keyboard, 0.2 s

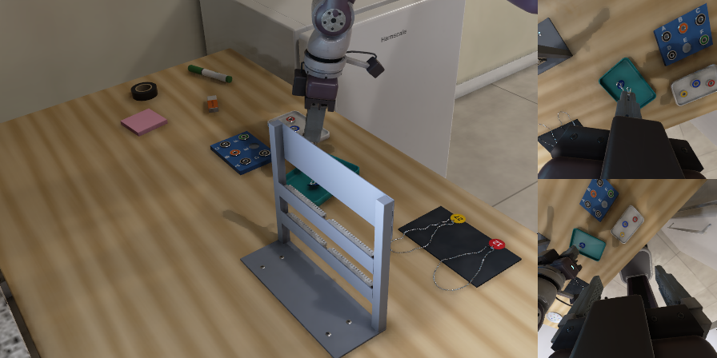R 80 405 1123, 0 100 0, 9 0 100, 94. L 35 582 948, -17 99 1, 5 0 100, 1. Camera 696, -4 58 81, 100 7 0

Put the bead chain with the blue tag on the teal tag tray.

L> d2 f14 w2 x1
